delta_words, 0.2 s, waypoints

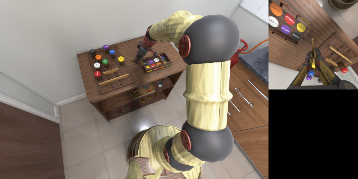R 22 658 598, -31 94 16, -47 0 -88, 5. Camera 1535, 0 88 47, 100 0 0

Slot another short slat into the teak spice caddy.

R right 78 up 1 away 31 cw 25 close 5
